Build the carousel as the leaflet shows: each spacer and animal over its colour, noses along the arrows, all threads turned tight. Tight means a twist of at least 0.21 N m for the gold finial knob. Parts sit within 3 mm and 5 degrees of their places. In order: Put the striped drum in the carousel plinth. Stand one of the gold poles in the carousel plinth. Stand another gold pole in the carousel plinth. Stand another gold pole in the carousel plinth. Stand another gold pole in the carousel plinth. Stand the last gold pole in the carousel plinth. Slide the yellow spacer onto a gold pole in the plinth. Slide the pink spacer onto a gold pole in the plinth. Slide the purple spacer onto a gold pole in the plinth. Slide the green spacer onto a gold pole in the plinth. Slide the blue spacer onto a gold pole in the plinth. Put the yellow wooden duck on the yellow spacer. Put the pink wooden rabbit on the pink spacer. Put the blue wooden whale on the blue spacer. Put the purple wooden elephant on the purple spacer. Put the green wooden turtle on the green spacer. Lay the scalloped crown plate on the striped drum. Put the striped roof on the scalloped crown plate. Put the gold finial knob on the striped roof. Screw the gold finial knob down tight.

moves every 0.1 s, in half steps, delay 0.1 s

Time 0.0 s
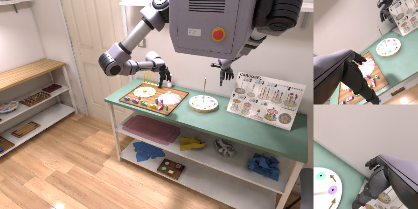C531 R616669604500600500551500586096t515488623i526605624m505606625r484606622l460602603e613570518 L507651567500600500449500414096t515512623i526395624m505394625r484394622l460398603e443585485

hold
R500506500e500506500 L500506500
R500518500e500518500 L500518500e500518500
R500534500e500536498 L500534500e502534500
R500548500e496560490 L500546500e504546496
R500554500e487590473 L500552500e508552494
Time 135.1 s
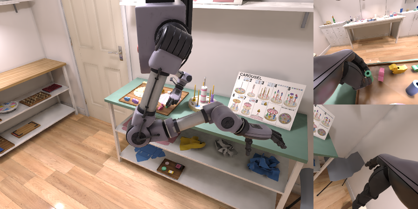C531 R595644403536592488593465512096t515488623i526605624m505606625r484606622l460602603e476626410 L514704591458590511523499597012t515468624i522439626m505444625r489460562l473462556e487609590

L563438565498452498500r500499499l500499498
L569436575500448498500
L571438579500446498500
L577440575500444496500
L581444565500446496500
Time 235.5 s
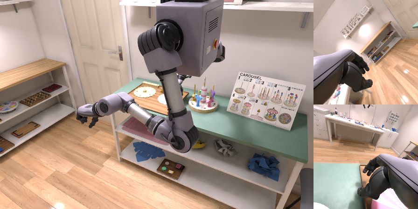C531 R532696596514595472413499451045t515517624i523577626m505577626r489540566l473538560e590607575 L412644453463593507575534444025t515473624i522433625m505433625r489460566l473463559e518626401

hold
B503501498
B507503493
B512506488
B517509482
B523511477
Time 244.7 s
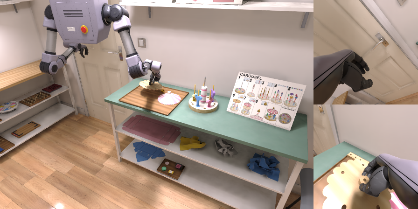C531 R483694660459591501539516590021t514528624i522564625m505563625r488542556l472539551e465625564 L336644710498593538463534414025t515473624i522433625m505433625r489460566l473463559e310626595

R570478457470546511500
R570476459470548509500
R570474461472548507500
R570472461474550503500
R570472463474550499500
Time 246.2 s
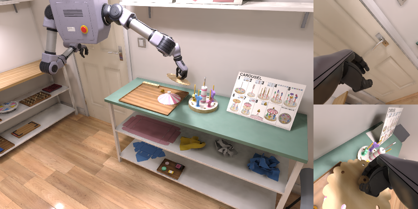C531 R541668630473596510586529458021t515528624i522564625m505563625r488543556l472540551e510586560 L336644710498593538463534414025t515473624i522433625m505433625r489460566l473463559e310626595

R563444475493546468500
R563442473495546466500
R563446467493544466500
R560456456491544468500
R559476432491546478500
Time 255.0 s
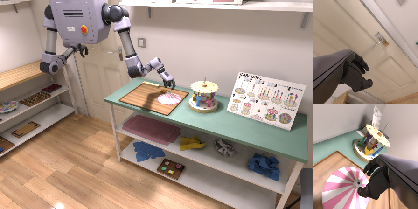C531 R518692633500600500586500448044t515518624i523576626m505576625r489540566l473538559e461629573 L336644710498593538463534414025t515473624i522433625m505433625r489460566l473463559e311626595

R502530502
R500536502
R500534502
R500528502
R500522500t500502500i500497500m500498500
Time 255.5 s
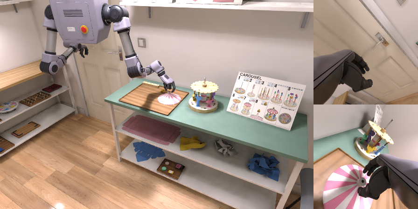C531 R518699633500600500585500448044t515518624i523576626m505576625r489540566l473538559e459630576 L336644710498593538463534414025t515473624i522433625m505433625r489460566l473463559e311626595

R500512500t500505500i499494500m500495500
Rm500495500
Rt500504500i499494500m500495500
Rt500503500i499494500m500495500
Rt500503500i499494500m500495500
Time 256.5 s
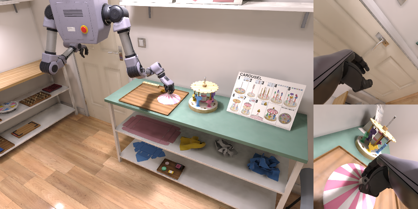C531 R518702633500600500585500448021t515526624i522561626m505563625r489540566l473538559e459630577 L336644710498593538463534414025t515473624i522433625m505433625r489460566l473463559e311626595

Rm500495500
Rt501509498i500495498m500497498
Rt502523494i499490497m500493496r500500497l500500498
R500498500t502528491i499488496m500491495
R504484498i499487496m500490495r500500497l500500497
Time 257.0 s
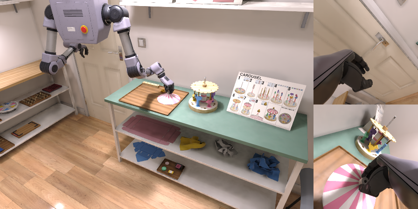C531 R518702633500600500585500448018t515527624i521558625m505560625r489540566l473538559e459630577 L336644710498593538463534414025t515473624i522433625m505433625r489460566l473463559e311626595

R512470492498498498500i499486495m500489495r500500497
R535468479492496498500t503523492m500488495r500500497l500500498
R557470468488496500500l500500498
R581462465492506504500r500500497l500500498
R593456472500518510500
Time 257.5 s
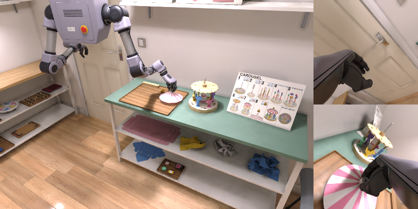C531 R525696629501600495586497450016t514529624i521558626m505561625r489540561l473538555e465628574 L336644710498593538463534414025t515473624i522433625m505433625r489460566l473463559e310626595

R582454493511530518500t504527490i499485494m500486493r500501497l500501498
R564454511519538525500t505530488i499483493m500485492l500501498
R549446524521544527500t505533486i498482492m500483491r500501498
R537438530521544529500r500501499l500501498
R529424535521544531500r500501499
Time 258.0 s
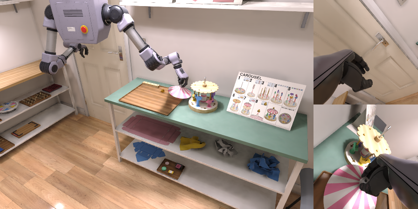C531 R544684629484598508568517428016t514529624i521558626m505561625r488541557l473539552e492614574 L336644710498593538463535414025t515473624i522433625m505433625r489460566l473463559e310626595

R523412533517542531500r500502499l500501499
R527400529511540526500
R535396521507538518500
R556400506502536500500
R575414487495530484500
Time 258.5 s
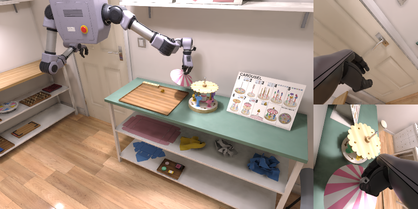C531 R551659638470590531529540413015t514529624i521558625m505561625r488543556l472540551e513591577 L336644710498593538463535414025t515473624i522433625m505433625r489460566l473463559e310626595

R583426473491526474500
R590434464487522467500
R586442453483522465500
R580444443481520465500
R569452427475518471500
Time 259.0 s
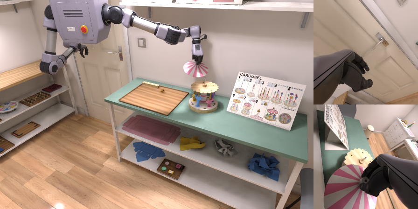C531 R575639630500596527514527405015t514529624i521558625m505561625r488543556l472540551e520576577 L336644710498593538463534414025t515473624i522433625m505433625r489460566l473463559e311626595

R549470416471514481500
R519502417474506501500
R493526426479498519500
R482534443485494523500
R482528461491494520500
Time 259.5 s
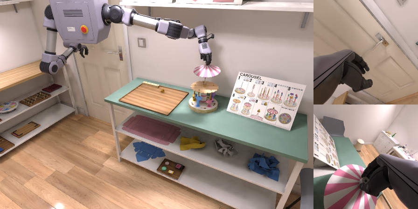C531 R585635609509599505508504400015t514529624i521558625m505561625r488543556l472540551e522569574 L336644710498593538463534414025t515473624i522433625m505433625r489460566l473463559e310626595

R489516482496496510500t506532487l500501500
hold
hold
hold
R500510498
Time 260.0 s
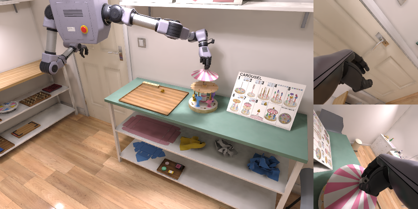C531 R582639603500600500511500401015t516529624i521558625m505560625r488543556l472541551e522569573 L336644710498593538463534414025t515473624i522433625m505433625r489460566l473463559e311626595

R500520498500500498500
R500526498
R502526498498500498500
R502526498
R500526500500500498500
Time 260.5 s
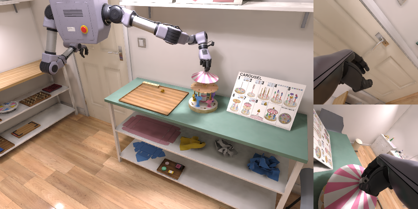C531 R583644603501600500511500401015t516529624i521558625m505560625r488543556l472541551e519578574 L336644710498593538463534414025t515473624i522433625m505433625r489460566l473463559e311626595

R500524498500500496500
R500526498
R500524498500500498500
R502520500500500498500
R502516500
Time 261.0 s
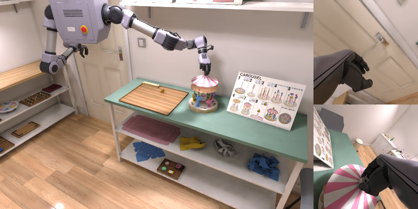C531 R583651602503600500511500401015t516529624i521558625m505560625r488543556l472541551e516586576 L336644710498593538463534414025t515473624i522433625m505433625r489460566l473463559e311626595

R500514500
R500510500
R500508500
R500506500t503533486m500485492
hold
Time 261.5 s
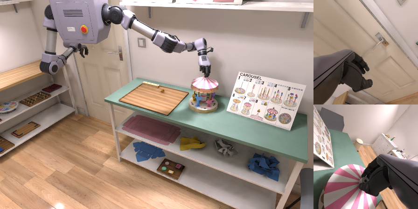C531 R583654602503600500511499401015t516529624i521558625m505560625r488543556l472541551e514590578 L336644710498593538463534414025t515473624i522433625m505433625r489460566l473463559e311626595

R500500500
hold
R500502500
R500514500
R500528500
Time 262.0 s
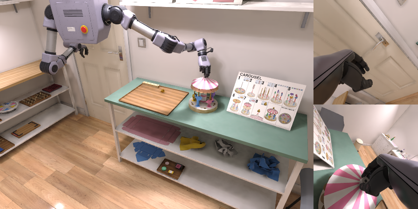C531 R583655602504600500511499401015t514529624i521558625m505561625r488543556l472541551e514590578 L336644710498593538463534414025t515473624i522433625m505433625r489460566l473463559e311626595

R500530502
R500522502t504525492i499486495m500488495
R500512500t501509498i500495499m500496499
Rt500499500i500501500m500501500
hold
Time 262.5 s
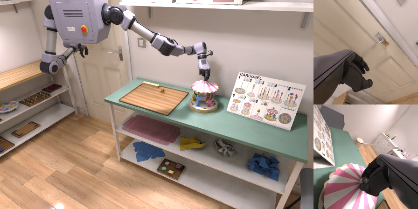C531 R583661602503600500511499401017t514528624i521558626m505561625r488543556l472541551e511596582 L336644710498593538463534414025t515473624i522433625m505433625r489460566l473463559e311626595

Ri500501499
Rt500500499i500501500m500501500
Rt500498500i500503500m500503500
Rt500495500i501509500m500507500r500499503l500499502
Rt501492500i501512500m500510500r500497506l501498505
Rt501495500m500507500r500497506l501497506
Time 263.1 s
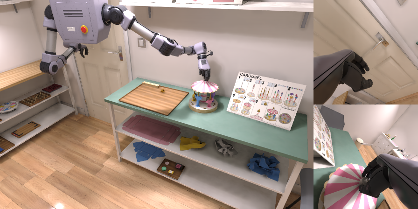C531 R583661602503600500511499401028t514523624i522565625m505567625r488543557l472540552e511596582 L336644710498593538463534414025t515473624i522433625m505433625r489460566l473463559e311626595

Rt501499500i500505500r500498506l500498506
Rt500502500i500501500r500500505
R500498500
R500488500r500500502l500500501
R500478500
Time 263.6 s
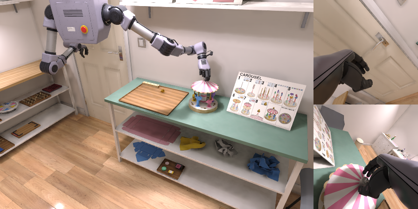C531 R583661602503600500511499401036t515521624i523572626m505572625r489540565l473538559e511595582 L336644710498593538463534414025t515473624i522433625m505433625r489460566l473463559e311626595

R500470500
R498472500
R500484500
R500496500500500500500
hold
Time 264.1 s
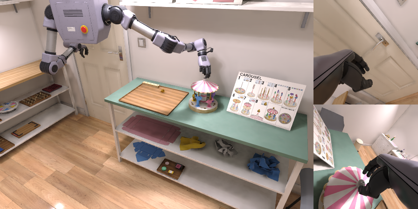C531 R583655602504600500511499401036t515521624i523572626m505572625r489540566l473537559e514590578 L336644710498593538463534414025t515473624i522433625m505433625r489460566l473463559e311626595

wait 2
Rt500497501i500505501m500496498
Rt500487502i502515502m500483487
Rt500476501i502523501m500473469
Rt500472498i502527498m500476460
Rt500478497m500489467
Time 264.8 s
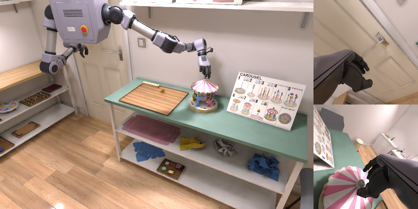C531 R583655602504600500511499401046t515510626i524586628m505555612r489540566l473537559e514590578 L336644710498593538463534414025t515473624i522433625m505433625r489460566l473463559e311626595

Rm500498480
Rm500500491
Rm500500495
R500498502t500501501i500498501
R496494506500490506500t500505501i499495501
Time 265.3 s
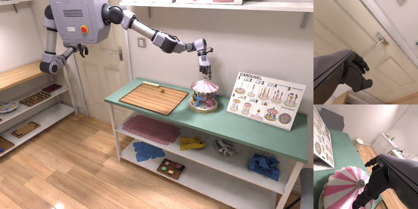C531 R583655602504600500511499401072t515488623i526604625m505543576r489540566l473537559e514590578 L336644710498593538463534414025t515473624i522433625m505433625r489460566l473463559e311626595

R489490514501480514500t500508502i499492501
R483486519501468520500t500511501i499491500
R481484525503460524500t500512501i499490500
R477486529503454528500i499490500
R475488531503452530500i499489500
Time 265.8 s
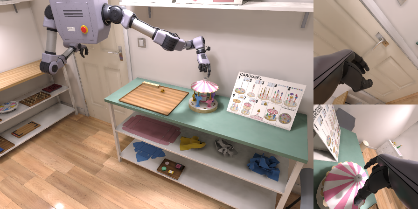C531 R579652606490600500533503406055t515499626i525593626m505544574r489540566l473537559e516585575 L336644710498593538463534414025t515473624i522433625m505433625r489460566l473463559e311626595

R473488531503452530500t500502498i499489500
R473490529501450528500t500505499i499490500
R473492527501448528500t500508500i499490500
R471492527501448528500t500510500i500495500
R473492525501448526500t500510500i500496500
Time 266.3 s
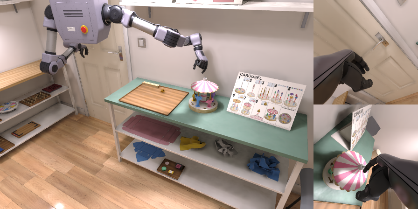C531 R570649614466593490570518431037t515508625i523577626m505544574r489540566l473537559e518580573 L336644710498593538463534414025t515473624i522433625m505433625r489460566l473463559e311626595

R473494525501448526500t500508500
R471494523499448526500t500500499i499495499
R471496523499448526500t501509499i499487497m500500498r500500498l500500498
R473498521499448524500t500501500i500501500m500499500r500500501l500500501
R473498519499446522500t500503500i500501500m500499500r500500501l500500501
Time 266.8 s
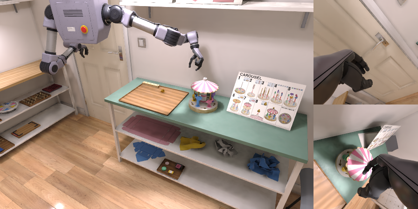C531 R562647620454583469588537470024t515518624i522568625m505544574r489540566l473537559e518579573 L336644710498593538463534414025t515473624i522433625m505433625r489460566l473463559e311626595

R473500519499446522500i501508501m500500501r500500501l500500501
R473502517497448522500
R473504517497448522500
R473504517497446522500
R473506515495444522500
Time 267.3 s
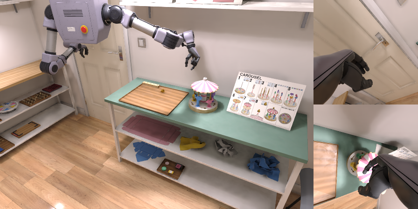C531 R555647624460573445582555514023t515521624i523573625m505543574r489540566l473537560e517584574 L336644710498593538463534414025t515473624i522433625m505433625r489460566l473463559e311626595

R475506515495446520500
R475508515495446520500
R477512513495446520500
R475514513493446520500
R477514513493450518500
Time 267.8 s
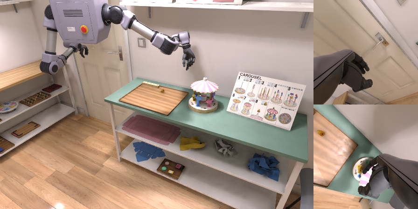C531 R549648627481564426553570547023t515521624i523573625m505543574r489540566l473537560e512593577 L336644710498593538463534414025t515473624i522433625m505433625r489460566l473463559e311626595

R486508509496468510500
hold
hold
hold
R490510506498478510500
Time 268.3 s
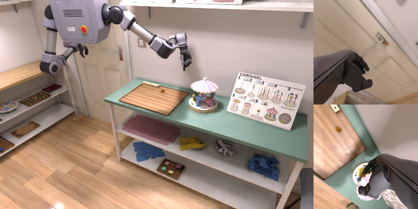C531 R547650629496561421535575556023t515521624i523573625m505543574r489540566l473537560e509599579 L336644710498593538463534414025t515473624i522433625m505433625r489460566l473463559e311626595

R480518511493454516500
R473522515493446518500
R475524517493444520500
R477524517491446520500
R473528517491446518500
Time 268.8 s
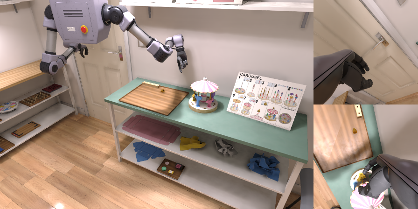C531 R543654632518558420503581559023t515521624i523573625m505543574r489540566l473537560e502607583 L336644710498593538463534414025t515473624i522433625m505433625r489460566l473463559e311626595

R473530517491444518500
R471532519491444518500
R471532521491446518500
R469534521489446520500
R469536521489446520500
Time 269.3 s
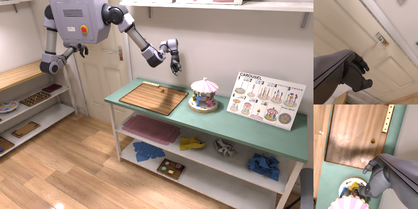C531 R536662637547557433462582543023t515521624i523573625m505543574r489540566l473537560e491618590 L336644710498593538463534414025t515473624i522433625m505433625r489460566l473463559e311626595

R469538523491446520500
R465540523491444520500
R463540523489446520500
R463542525489448520500
R461544526491446522500
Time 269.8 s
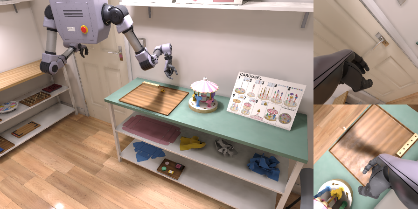C531 R528673644565562456434574507023t515521624i523573625m505543574r489540566l473537560e477626597 L336644710498593538463534414025t515473624i522433625m505433625r489460566l473463559e311626595

R459546524491446522500
R457548526491444522500
R455546528491446522500
R453548526491448522500
R449550526491448522500
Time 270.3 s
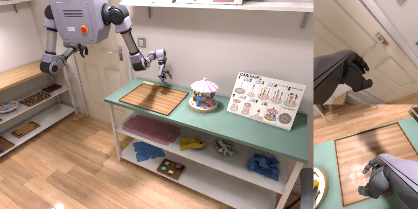C531 R517686652566573484427558464023t515521624i523573625m505543574r489540566l473537560e464630604 L336644710498593538463534414025t515473624i522433625m505433625r489460566l473463559e311626595

R449550526491448522500
R451552526491450522500
R457550522493456520500
R463542517495466516500
R473530513498476510500
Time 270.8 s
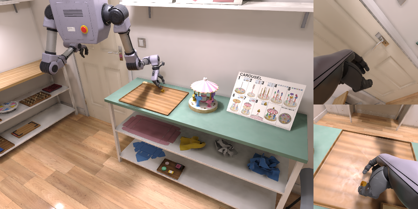C531 R503701660552585506443540429023t515521624i523573625m505543574r489540566l473537560e453631611 L336644710498593538463534414025t515473624i522433625m505433625r489460566l473463559e311626595

R486516507500486506500
R496504502500496502500
hold
hold
R508514502
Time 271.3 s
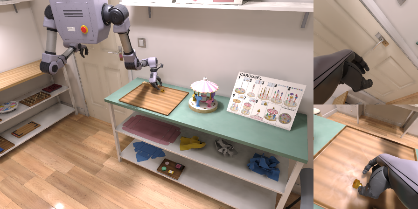C531 R499705662547588511449536422023t515521624i523573625m505543574r489540566l473537560e451631613 L336644710498593538463534414025t515473624i522433625m505433625r489460566l473463559e311626595

R518530505
R522536507
R522534507
R518528505
R512520502t500501500i500499500
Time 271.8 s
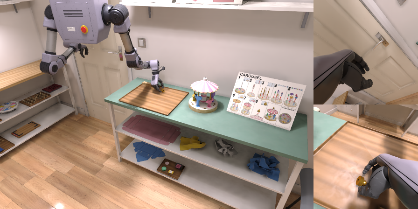C531 R503712663547588510449536422023t515521624i523573625m505543574r489540566l473537560e454629618 L336644710498593538463534414025t515473624i522433625m505433625r489460566l473463559e311626595

R506510500t500505500i500496500
R502504500
Ri500497500
Rt500503500i500497500
Rt500503500
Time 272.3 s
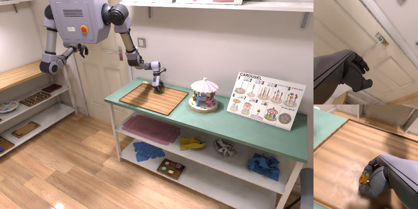C531 R505715663547588510449536422016t515525624i522568625m505543574r489540566l473537560e455628621 L336645710498593538463534414025t515473624i522433625m505433625r489460566l473463559e311626595

Rt500503500i500497501
Rt500504500
Rt500499500i500501500
Rt500503499i500497499m500500499
Rt501508498i500493498m500500497r500500497l500500498
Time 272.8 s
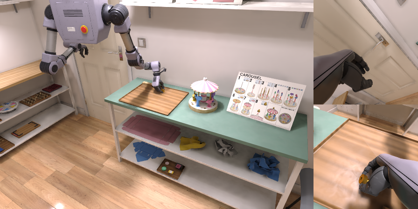C531 R505715663547588510449536422012t515528624i522566626m505543574r489540566l473537560e455628621 L336644710498593538463534414025t515473624i522433625m505433625r489460566l473463559e311626595

Rt501511497i499490497
R500498500t501508498i500492498m500500497r500500497l500500497
R502484498500502498500t501505499i500495499m500500497r500500497
R508470492500506494500t501503500i500496499m500500497r500500497l500500498
R525466477499514484500m500500497l500500498
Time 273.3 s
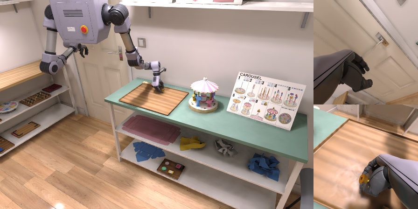C531 R505713663547587510449537422011t515529624i522565625m505544570r489540562l473537557e455629620 L336644710498593538463534414025t515473624i522433625m505433625r489460566l473463559e311626595

R540468462497524474500t501504499m500500497r500501498l500501498
R552468452497532466500t501506499i499494499
R560464446500536460500t501507498i499493498m500501498r500501498l500501498
R558460442502536458500t501508498i499492497m500501498r500501498
R556458442504536456500t502509498i499490497m500501498r500501498l500501498
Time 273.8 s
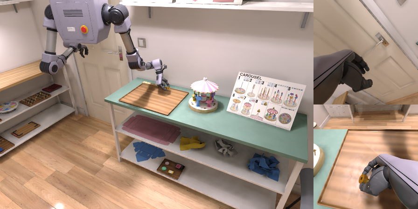C531 R517703652569572496443550435011t515529624i522565626m505544566r488541559l473538554e458630611 L336644710498593538463534414025t515473624i522433625m505433625r489460566l473463559e311626595

R556456444504536454500t502510498i499490497m500501498r500501498l500501498
R554456446506534452500m500500498r500501498
R548456448508532452500l500501499
R546454448510532452500i499489497m500500499
R546454450514530453500
